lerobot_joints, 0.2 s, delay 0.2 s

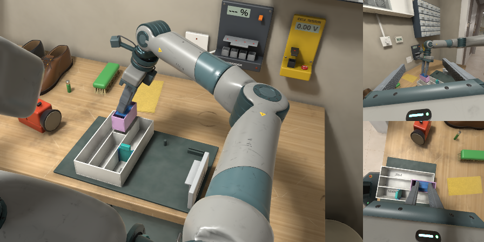R joints 84 10 -80 72 -91 77 -24, 699 94 137, 4 36 -93, 100 -10 0, 29. L joints 13 40 32 135 -82 71 -11, 498 302 363, 64 -76 -7, -76 -64 3, 128. Torso joints 774. Base. Camera -114 -241 806, 75 15 -64, 23 -97 5
{"right_j1.pos": 83.5, "right_j2.pos": 9.7, "right_j3.pos": -79.8, "right_j4.pos": 72.0, "right_j5.pos": -90.5, "right_j6.pos": 76.7, "right_j7.pos": -23.8, "right_grip.pos": 23, "left_j1.pos": 13.2, "left_j2.pos": 40.0, "left_j3.pos": 32.1, "left_j4.pos": 134.8, "left_j5.pos": -81.6, "left_j6.pos": 71.1, "left_j7.pos": -11.1, "left_grip.pos": 100, "t1.pos": 773.5, "forward.pos": 0.0, "left.pos": 0.0, "turn_left.pos": 0.0}

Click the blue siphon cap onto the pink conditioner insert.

{"right_j1.pos": 83.8, "right_j2.pos": 8.9, "right_j3.pos": -80.4, "right_j4.pos": 70.8, "right_j5.pos": -90.3, "right_j6.pos": 78.0, "right_j7.pos": -24.0, "right_grip.pos": 0, "left_j1.pos": 13.2, "left_j2.pos": 40.0, "left_j3.pos": 32.1, "left_j4.pos": 134.8, "left_j5.pos": -81.6, "left_j6.pos": 71.1, "left_j7.pos": -11.1, "left_grip.pos": 100, "t1.pos": 773.5, "forward.pos": 0.1, "left.pos": 0.0, "turn_left.pos": 0.0}
